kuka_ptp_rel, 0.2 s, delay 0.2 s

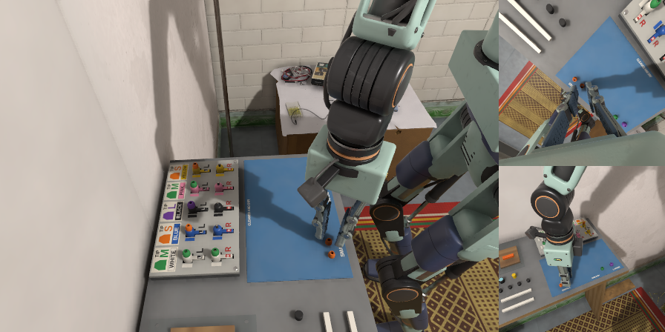R joints -29 36 16 119 -21 28 -8, 343 282 37, 1 0 -100, 93 -36 1, 20. Torso joints 407. Base. Camera 416 611 514, 11 -69 -72, -99 -13 -4

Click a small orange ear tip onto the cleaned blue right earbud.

PTP_REL {A1 -0.15, A2 0.47, A3 -0.22, A4 -0.16, A5 -0.17, A6 -0.30, A7 0.09}
